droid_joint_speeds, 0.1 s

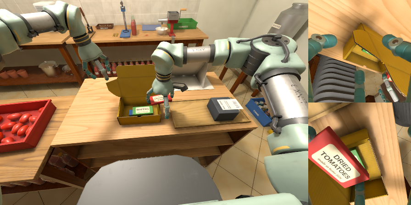R joints 102 24 -102 101 -110 98 96, 487 -82 991, 0 0 -100, -62 78 0, 133, tips 0 -76 147, 71 41 146, -57 33 148. L joints 113 25 -117 58 -85 99 -30, 626 200 1084, -1 -17 -98, 90 -44 7, 75, tips 0 45 146, 39 -23 146, -39 -23 146. Torso joints 378. Base. Camera 107 -7 1413, 68 -7 -73, -9 -100 0

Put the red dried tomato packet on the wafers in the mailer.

[-0.12, -0.62, 0.07, -0.59, 0.00, 0.02, 0.28, 0.09, 0.000, 0.000, 0.000, 0.000, 0.000, 0.000, 0.000, 0.000, 0.000, 0.00, 0.00, 0.00, 0.00, 0.00, 0.00, 0.00, 0.48, 0.000, 0.000, 0.000, 0.000, 0.000, 0.000, 0.000, 0.000, 0.000, 0.000, 0.000, 0.000, 0.00]
